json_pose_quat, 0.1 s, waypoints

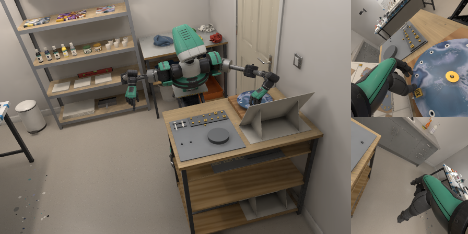R 400 -474 178, -1 0 -100, 94 -35 0, 70, tips 15 -12 123, 16 102 125, 6 44 74, -10 40 66, -22 39 60. L 587 334 95, 0 1 -100, -3 100 1, 28, tips 17 -26 125, 24 -68 126, 6 -68 126, -10 -40 66, -22 -39 60. Base. Camera 2096 -416 1246, -80 10 -59, 21 97 -12
{"right": {"position": [0.400, -0.474, 0.178], "rotation": [0.000, 0.820, 0.572, -0.004], "gripper": 0.070, "thumb": [0.015, -0.012, 0.123], "index": [0.016, 0.102, 0.125], "middle": [0.006, 0.044, 0.074], "ring": [-0.010, 0.040, 0.066], "little": [-0.022, 0.039, 0.060]}, "left": {"position": [0.587, 0.334, 0.095], "rotation": [0.002, 0.016, -1.000, -0.003], "gripper": 0.028, "thumb": [0.017, -0.026, 0.125], "index": [0.024, -0.068, 0.126], "middle": [0.006, -0.068, 0.126], "ring": [-0.010, -0.040, 0.066], "little": [-0.022, -0.039, 0.060]}, "base": [0.000, 0.000, 0.000]}

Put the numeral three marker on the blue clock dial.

{"right": {"position": [0.401, -0.475, 0.177], "rotation": [-0.004, 0.818, 0.575, 0.000], "thumb": [0.016, -0.012, 0.123], "index": [0.015, 0.105, 0.124], "middle": [0.006, 0.044, 0.075], "little": [-0.021, 0.039, 0.060]}, "left": {"position": [0.576, 0.285, 0.095], "rotation": [0.003, 0.016, -1.000, -0.001], "gripper": 0.029, "thumb": [0.015, -0.025, 0.124], "middle": [0.006, -0.069, 0.126]}}
